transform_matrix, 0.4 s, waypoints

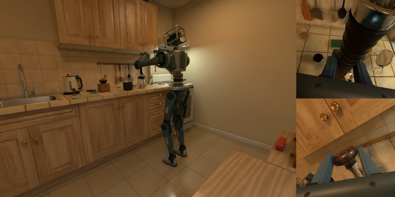R 500 -191 1452, 94 28 17, 32 -89 -31, 49. L 611 14 1265, 79 -22 -58, -26 -96 0, 29. Base. Camera -860 1370 1152, 69 -70 -20, -72 -70 -3
right matrix: -0.064 0.324 0.944 0.500 -0.346 -0.894 0.284 -0.191 0.936 -0.309 0.170 1.452; gripper: 0.049
left matrix: 0.558 -0.264 0.787 0.611 -0.153 -0.964 -0.215 0.014 0.816 -0.001 -0.578 1.265; gripper: 0.029
base: 0.000 0.000 0.000

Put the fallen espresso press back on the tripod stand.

right matrix: -0.067 0.325 0.943 0.499 -0.346 -0.894 0.284 -0.191 0.936 -0.308 0.172 1.453; gripper: 0.039
left matrix: 0.542 -0.362 0.759 0.611 -0.207 -0.932 -0.297 0.013 0.815 0.003 -0.580 1.261; gripper: 0.011
